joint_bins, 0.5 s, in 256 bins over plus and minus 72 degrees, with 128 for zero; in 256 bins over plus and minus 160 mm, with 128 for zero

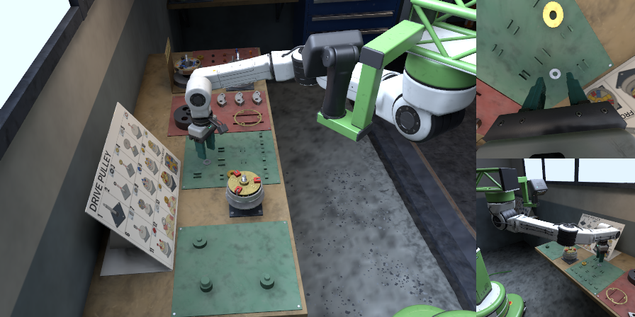R joints 16 83 -98 62 -92 79 -150, 896 186 59, -1 0 -100, -27 96 0, 42. Torso joints 421. Base. Camera 109 757 914, 54 -49 -68, -70 -72 -4

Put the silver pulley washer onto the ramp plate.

126 124 126 123 126 125 122 115 128 128 128 128
